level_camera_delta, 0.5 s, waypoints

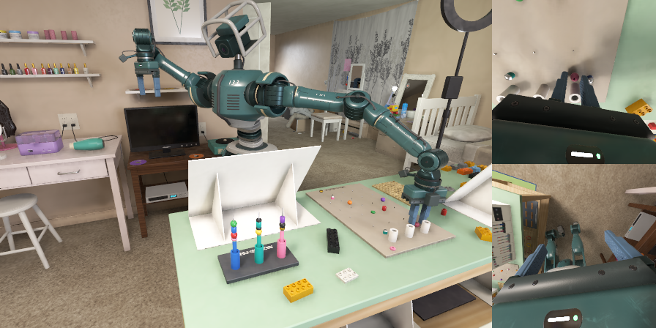R -399 100 1126, 0 100 0, -75 0 66, 110. L 553 472 739, 0 100 0, 100 0 7, 24. Base. Camera 504, 0 35 94, 100 1 0

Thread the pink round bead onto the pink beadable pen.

R500500500 L500509500500500500476 B500500500
